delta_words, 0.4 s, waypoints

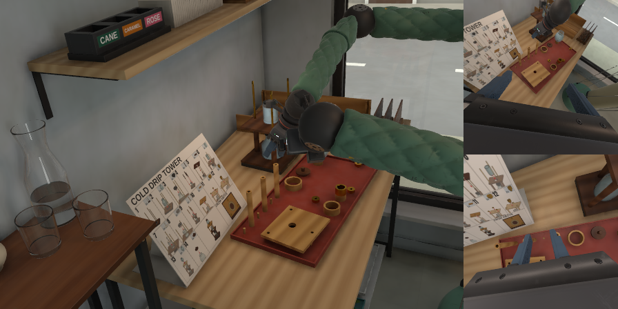R 65 708 1285, -44 85 28, 52 0 85, 36. L 129 496 891, -2 64 77, 100 0 3, 110. Camera 927, -4 49 87, 100 9 0

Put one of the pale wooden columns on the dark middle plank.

R left 26 down 59 near 135 tipaway 5 ccw 15 tipleft 12 L right 0
